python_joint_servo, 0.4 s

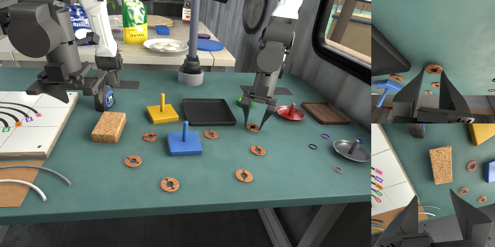R joints 0 25 74 81 87 2, 399 -292 118, -1 5 -100, 4 100 5, 75. L joints 27 1 128 26 91 1, 338 158 17, 36 -18 -91, 45 90 0, 39. Camera 904 -108 391, -83 10 -55, 7 100 7
right.servo_j([-0.005, 0.442, 1.299, 1.409, 1.520, 0.033])
right.gripper.move(0.075)
left.servo_j([0.478, 0.025, 2.241, 0.457, 1.581, 0.013])
left.gripper.move(0.039)

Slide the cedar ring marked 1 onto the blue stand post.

left.servo_j([0.550, 0.020, 1.913, 0.770, 1.598, 0.039])
left.gripper.move(0.029)
